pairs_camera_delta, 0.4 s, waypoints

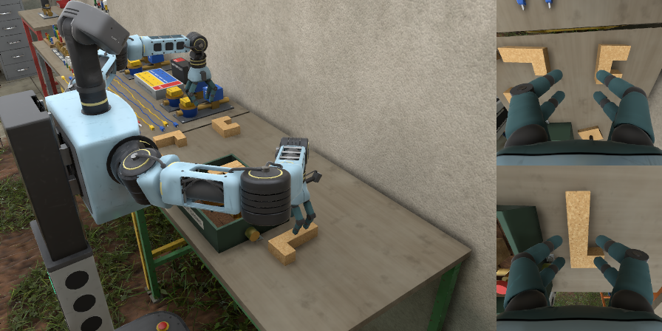R 122 151 1219, 4 85 53, 57 41 -71, 46, tips 19 -31 131, 19 31 131, -19 31 131, -19 -31 130. L -181 -258 1745, 3 85 53, 87 -29 41, 46, tips 19 31 131, 19 -31 131, -19 -31 131, -19 31 131. Base. Camera 1660, -3 -85 -53

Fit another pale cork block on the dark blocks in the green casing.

R: position x=+0 y=+35 z=+24 rotation rx=+0.4 ry=-0.2 rz=+0.3 grip=+1 thumb thumb_x=+0 thumb_y=+1 thumb_z=+0 middle middle_x=+0 middle_y=+0 middle_z=+0 ring ring_x=+0 ring_y=+0 ring_z=+0 | L: position x=+0 y=+0 z=+0 thumb thumb_x=+0 thumb_y=+0 thumb_z=-1 index index_x=+0 index_y=+0 index_z=+0 middle middle_x=+0 middle_y=+0 middle_z=+0 ring ring_x=+0 ring_y=+0 ring_z=+0 | base forward=+0 left=+0 turn_left=+0.0
